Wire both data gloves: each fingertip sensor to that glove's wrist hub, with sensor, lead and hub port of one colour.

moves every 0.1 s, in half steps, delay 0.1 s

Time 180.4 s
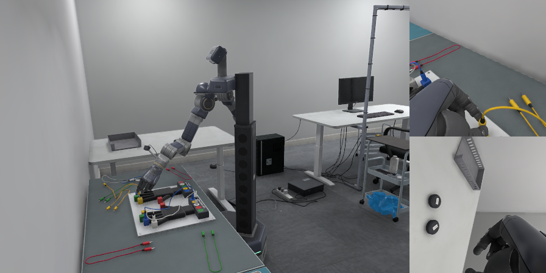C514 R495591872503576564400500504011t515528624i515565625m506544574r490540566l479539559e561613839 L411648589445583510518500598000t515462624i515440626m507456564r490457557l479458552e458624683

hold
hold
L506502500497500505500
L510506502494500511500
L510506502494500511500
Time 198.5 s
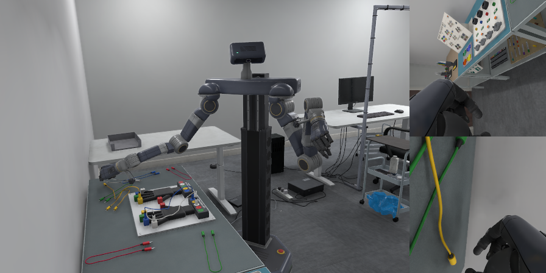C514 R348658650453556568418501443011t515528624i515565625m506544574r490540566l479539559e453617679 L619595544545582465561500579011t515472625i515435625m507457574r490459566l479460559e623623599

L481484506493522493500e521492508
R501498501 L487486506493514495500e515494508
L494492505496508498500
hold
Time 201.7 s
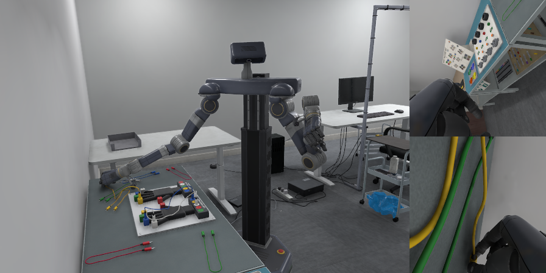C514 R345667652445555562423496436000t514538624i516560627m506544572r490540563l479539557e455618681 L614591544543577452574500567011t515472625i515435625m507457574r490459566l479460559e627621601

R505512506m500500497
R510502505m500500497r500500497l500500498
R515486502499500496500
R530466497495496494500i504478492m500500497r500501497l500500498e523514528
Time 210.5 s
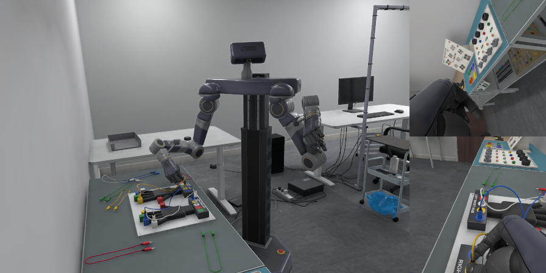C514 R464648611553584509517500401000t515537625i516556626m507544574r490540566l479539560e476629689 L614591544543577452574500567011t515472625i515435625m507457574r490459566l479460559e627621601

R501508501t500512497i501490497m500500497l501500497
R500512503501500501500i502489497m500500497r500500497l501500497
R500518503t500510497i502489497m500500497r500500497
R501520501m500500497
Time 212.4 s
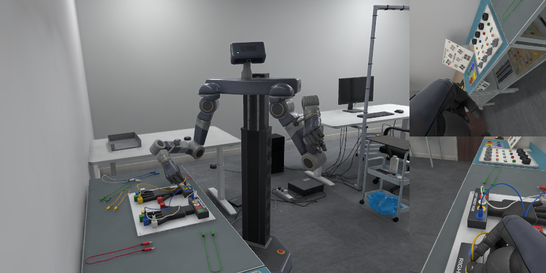C514 R464650611553584509517500401000t515538625i516555626m506544570r490541562l479540556e477630689 L614591544543577452574500567011t515472625i515435625m507457574r490459566l479460559e628621601

Rm500500497r500500497l500501498
Rt501510497i501490497m500500498r500500498l500500498
Rt500503499i500497499m500500501r500500501l500500501
Rt500499500i500501500m500500502r500500502
Rt500498500i500502500
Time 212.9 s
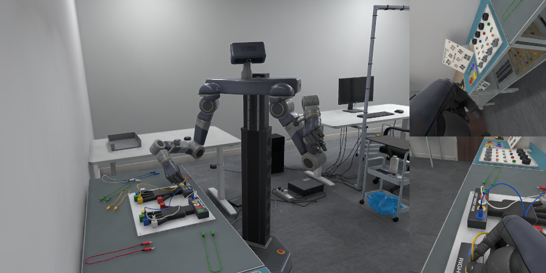C514 R464650611553584509517500401000t516538625i516556626m506544568r490541560l478540555e477630689 L614591545543576452574500567011t515472625i515435625m507457574r490459566l479460559e628621601

Rt500497500i500503500
Rt500496500i500504500
Rt500491499i499510499m500500502r500500502l500500501
Rt500493499i499508499m500499503l500500502
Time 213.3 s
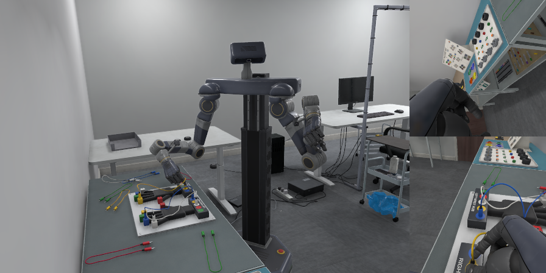C514 R464650611553584509517500401002t515535625i516559626m506544569r490541561l478540555e477630689 L614591544543577452574500567011t515472625i515435625m507457574r490459566l479460559e628621601

Ri499505499m500499504r500500502
Rm500500502r500500502
Rm500500502r500500502l501500501
R496490501
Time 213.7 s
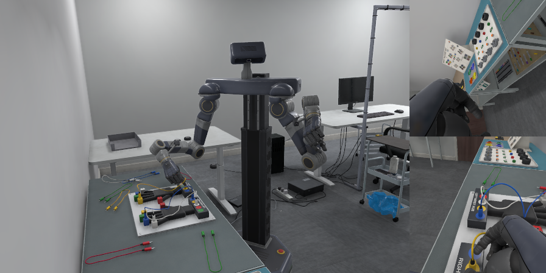C514 R464650611553584509517500401012t515528624i515566625m507543573r490541564l478540557e477630689 L614591544543577452574500567011t515472625i515435625m507457574r490459566l479460559e628621601

R489480499r500499501
R480468499t500501500i500499500r500499501l500499501
R476460500499500501500
R474458504500502506500
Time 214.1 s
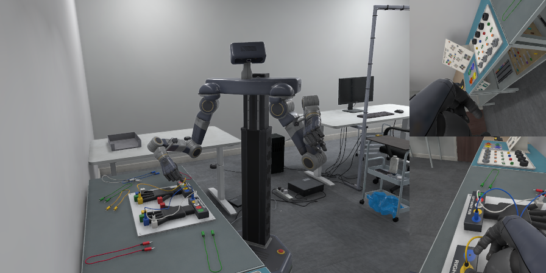C514 R461645611553585509517500401011t515528624i515566625m507543574r490540566l478540559e473628688 L614591544543577452574500567011t515472625i515435625m507457574r490459566l479460559e628621601

R478460509500504508500l501500501
R488476508498502507500
R497492505
hold
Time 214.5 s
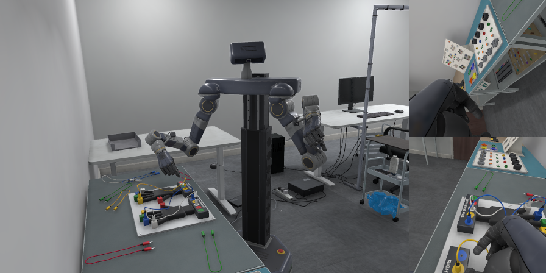C514 R457638612549587507515500401011t516529624i515565625m507543574r490540566l479539560e468626689 L614591545543576452574500567011t515472625i515435625m507457574r490459566l479460559e628621601

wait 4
R499500501
hold
R501500501
hold
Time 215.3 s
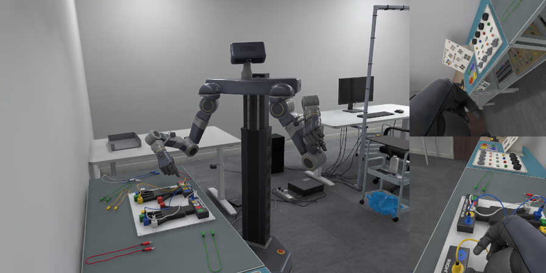C514 R457638612549587508515500401011t516529624i515565625m507543574r490540566l479539560e468626689 L614591544543576452574500567011t515472625i515435625m507457574r490459566l479460559e628621601

hold
B500500499
B500501495
B500502488
B499504481
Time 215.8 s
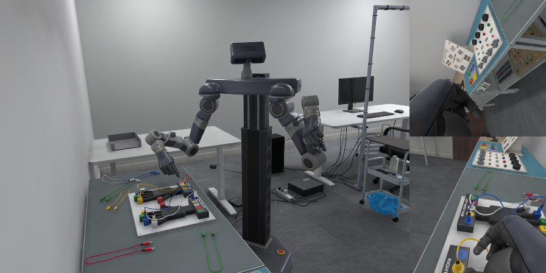C514 R456638613549587507514500401011t516529624i515565625m507543574r490540566l479539560e468626689 L613591544543576452575500566011t515472625i515435625m507457574r490459566l479460559e627621601

B499505476
B499506471
B499507465
B499508459
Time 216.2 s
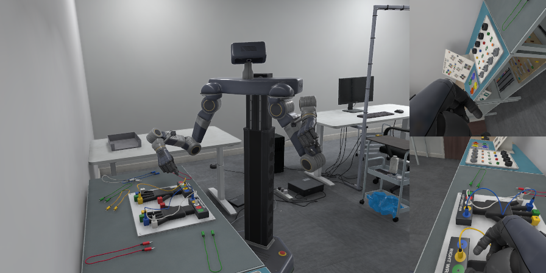C514 R455638621549587503506500400011t516529624i515565625m507543574r490540566l479539560e472626695 L605591539539577449580500560011t515472625i515435625m507457574r490459566l479460559e624621595

B499509453
B499510449
B499511444
B499512440
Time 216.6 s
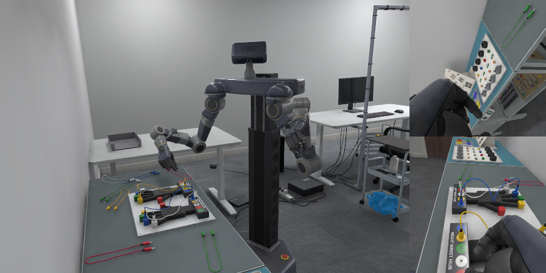C514 R452638635549587496491500400011t516529624i515565625m507543574r490540566l479539560e480626705 L589591531531577443588500548011t515472625i515435625m507457574r490459566l479460559e617621585

B499513436
B499514432
B499515428
B499515425
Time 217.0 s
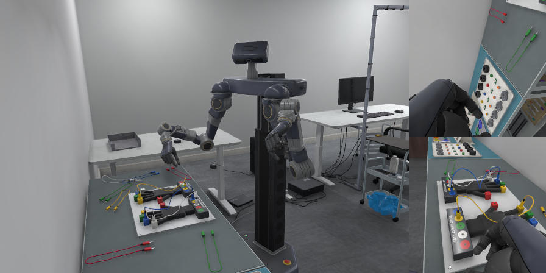C514 R452638654547587486471500404011t516529624i515565625m507543574r490540566l479539560e494626717 L565591525519577438596500529011t515472625i515435625m507457574r490459566l479460559e604621572

B499515423
B498515421
B498516419
B499517418
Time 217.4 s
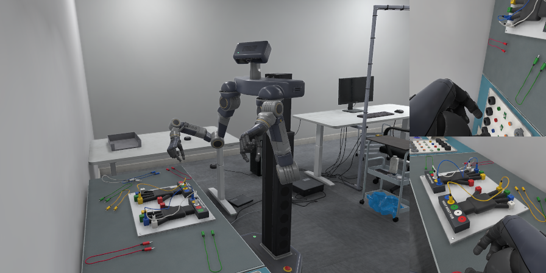C514 R458638676542587475449500414011t516529624i515565625m507543574r490540566l479539560e513626727 L536591524503577436600500505011t515472625i515435625m507457574r490459566l479460559e585621560

B499517417
B499516417
B499516417
B499517417
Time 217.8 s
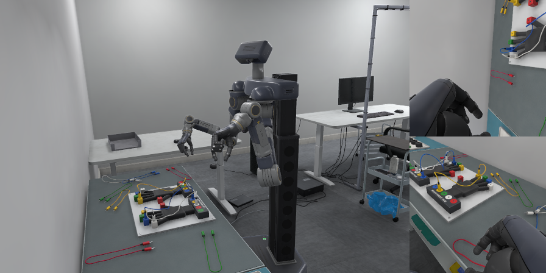C514 R469638698535587465429500430011t516529624i515565625m507543574r490540566l479539560e535626733 L506591531487577437598500479011t515472625i515435625m507457574r490459566l479460559e563621553

B498517418
B498516420
B499515422
B499515424
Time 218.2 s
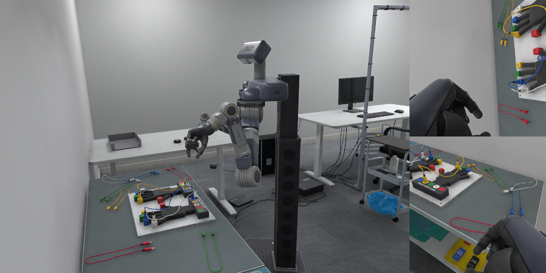C514 R486638715525587457413500450011t516529624i515565625m507543574r490540566l479539560e558626733 L480591544471577442589500455011t515472625i515435625m507457574r490459566l479460559e540621552

B499515426
B499514429
B499513433
B499513437
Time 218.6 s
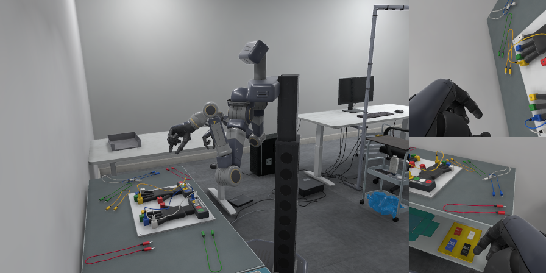C514 R503638727514587453404500471011t516529624i515565625m507543574r490540566l479539560e579626728 L459591562459577450577500436011t515472625i515435625m507457574r490459566l479460559e519621556

B499512441
B499511446
B499509451
B499509456
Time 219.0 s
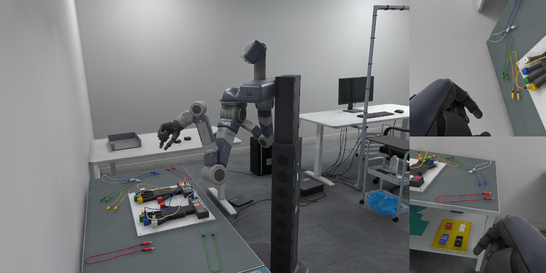C514 R519638733506587451401500488011t516529624i515565625m507543574r490540566l479539560e594626720 L446591579451577458565500424011t515472625i515435625m507457574r490459566l479460559e504621562

B499508461
B499507466
B499505472
B499504479
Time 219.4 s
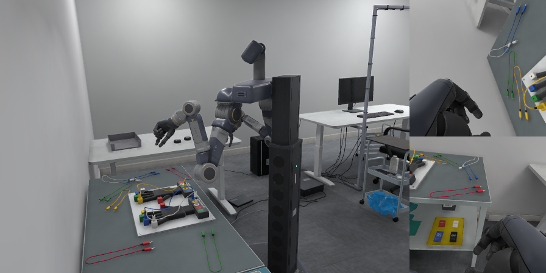C514 R530638736500587451400500500011t516529624i515565625m507543574r490540566l479539560e603626714 L439591591446577464555500417011t515472625i515435625m507457574r490459566l479460559e494621568

B500503485
B500502490
hold
hold
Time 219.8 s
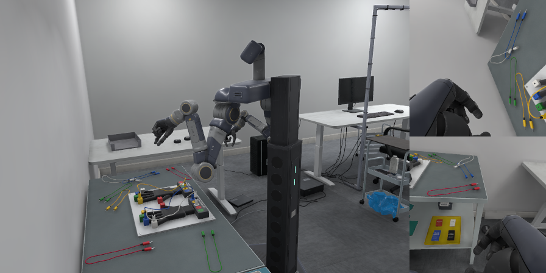C514 R533638737498587451400500504011t516529624i515565625m507543574r490540566l479539560e607626711 L437591595445577467552500414011t515472625i515435625m507457574r490459566l479460559e490621571

hold
R511488503508502500500 L486514505499494501500
R524476508516506499500 L465530509498488504500
R535466515524508497500 L448544514497484505500
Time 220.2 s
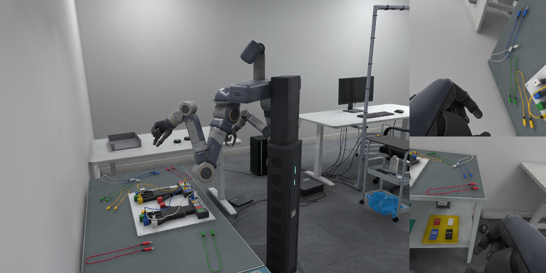C514 R535637737497589455400500505011t516529624i515565625m507543574r490540566l479539560e607626711 L435593596446576464555500416011t515472625i515435625m507457574r490459566l479460559e491622572

R543458518530508497500 L437554519495480507500
R548452521534510496500 L428560521494478508500
R551450521536510495500 L421562523492476509500
R553450523536510495500 L419562524492476509500
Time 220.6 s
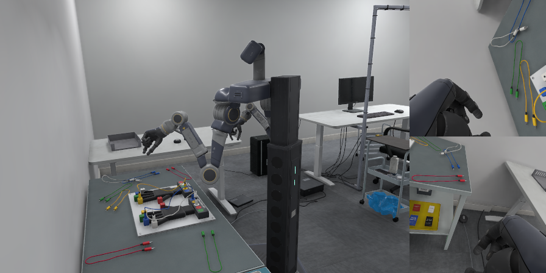C514 R544628743497597477401500513011t516529624i515565625m507543574r490540566l479539560e610626709 L420605600449572453567499426011t515472625i515435625m507457574r490459566l479460559e498628581

R554450524536510495500 L419564524494478508500
R554450524536510495500 L418564522494478508500
R554452524534510493500e531484507 L418564522494478508500e470492505
R555452523535510491500 L420564521494478508500
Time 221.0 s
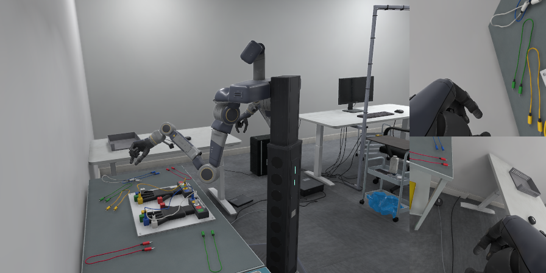C514 R556617749500600505402499521011t516529624i515565625m507543574r490540566l479539560e615624709 L402619604455567441579499439011t515472625i515435625m507457574r490459566l479460559e498629586

R554450524535510491500 L421564520493478507500
R554450524535510491500 L421566520494478505500
R554452524535510491500 L420570518494478505500
R551452524533510489500 L424572514494480505500
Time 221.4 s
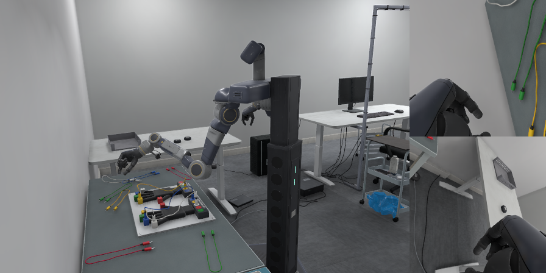C514 R568606756509595531404500528011t516529624i515565625m507543574r490540566l479539560e622620711 L385634609464562430589499454011t515472625i515435625m507457574r490459566l479460559e487625589

R548452524533510489500 L428574513494480505500
R546456521532510488500 L439574507496482504500
R541460519529510490500 L452570500496486504500
R532466515523508493500 L469558493498492504500
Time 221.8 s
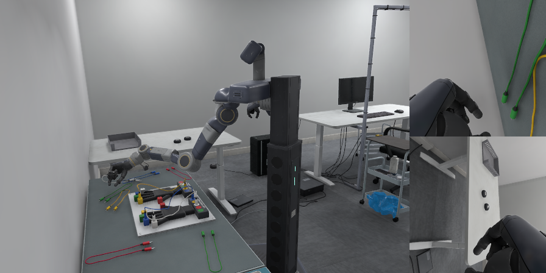C514 R578596761519585550406500535011t516529624i515565625m507543574r490540566l479539560e627617711 L372649611472557423594499466011t515472625i515435625m507457574r490459566l479460559e474618597

R521476508516504494500e516488499 L485542489
R511488503509502495500 L495522491
hold
R501500499
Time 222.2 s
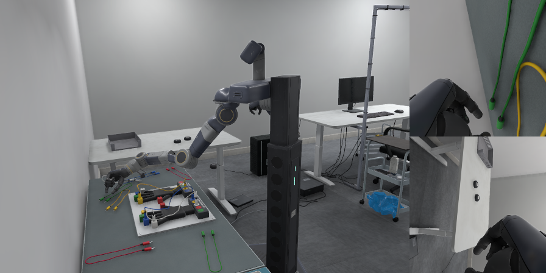C514 R583591764525576560408500539011t515529624i515565625m507543574r490540566l479539560e630615711 L367658609474556421595500469011t515472625i515435625m507457574r490459566l479460559e471615600

L501500499500498500500
hold
hold
hold
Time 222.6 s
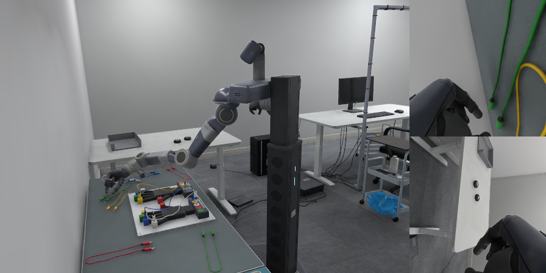C514 R583591764525577559408500538011t515529624i515565625m507543574r490540566l479539560e630615711 L367659609475556421595500470011t515472625i515435625m507457574r490459566l479460559e470615601

hold
hold
R503498497
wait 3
L498510491501502501500t500496499i500502499
R501500499 L495520486503506503500t501489497i501509498m500500498r500500498l500500499
L497528484t500495499i500503500m500500499r500501500l500501500
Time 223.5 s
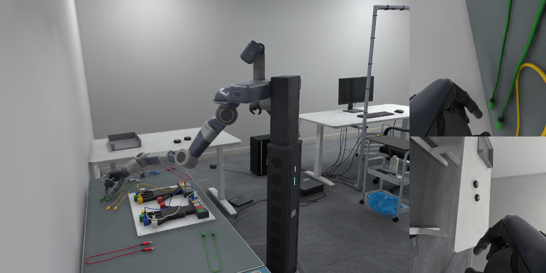C514 R583591764525577559408500538011t516529624i515565625m507543574r490540566l479539560e630615711 L367659609474556421595501469010t515472625i515435625m507457574r490459566l479460559e471615600

L498528489500504503500t501491498i501508498m500500498r500500498l500500498
L499524493t499505501i499496501m500500501r500500501l500500501
L502520496
L501512499t500507502i499494502
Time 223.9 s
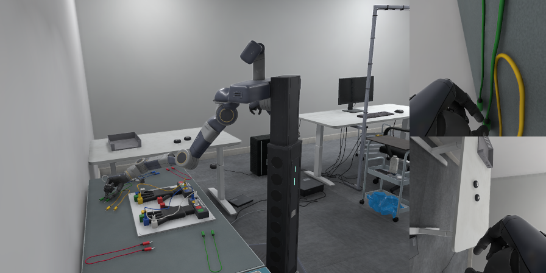C514 R583591764525577559408500538011t516529624i515565625m507543574r490540566l479539560e630615711 L366666606471556422594502466000t516463623i516442624m507457573r490460565l479461558e471615600

L501508499t500503501
Lt501503501
L503506497
Lt502503501
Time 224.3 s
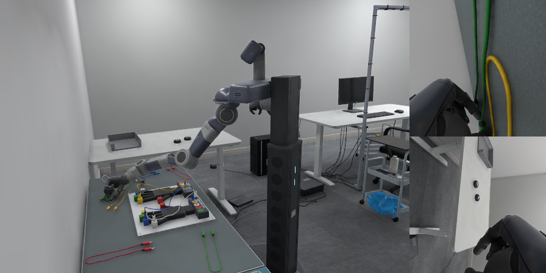C514 R583591764525577559408500538011t515529624i515565625m507543574r490540566l479539560e630615711 L366667606470555422594503466007t514468624i515437625m507457574r490460566l479461560e471615600

Li500499500
Lt503503501
Lt502497500i500504500
L504510496t502495500
L506514495i501505500
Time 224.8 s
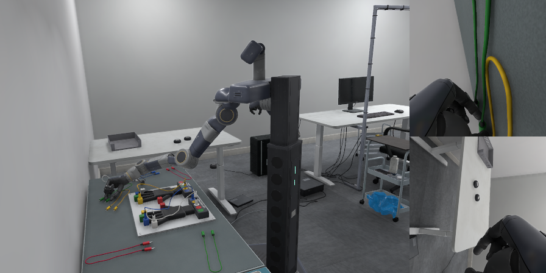C514 R583591764525577559408500538011t516529624i515565625m507543574r490540566l479539560e630615711 L366667607470555422594503466007t513469624i515437625m507457574r490460566l479461560e471615601

L507516493t502494500i501507500
Lt502494500i501508500
Lt502494500i502510499
Lt502494500i502511498
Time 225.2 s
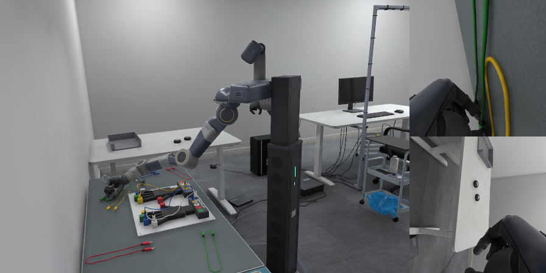C514 R584591764525577559408500538011t516529624i515565625m507543574r490540566l479539560e630615711 L366667607469555422594504466002t513465625i515439627m507457574r490460566l479461560e471615600

Lt502495498i502511497
Lt503489496i503517495m500500498r500500498l500500498
Lt503483493i504522492m500500497r500500497l501500497
Li504523491m500500497
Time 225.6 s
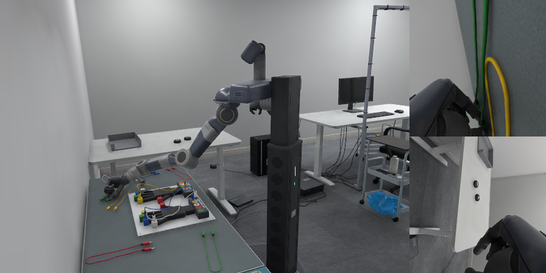C514 R583591764525577559408500538011t515529624i515565625m507543574r490540566l479539560e630615711 L366667607469555422594504466000t514463625i515440627m507457574r490460566l478461559e471615601

Lt502483494i504524491m500500497r500500497l501499497
L506516492t502484494m500500497r500500497
L506514492m500500497l500500498
L510510496m500500497r500500497l500500498
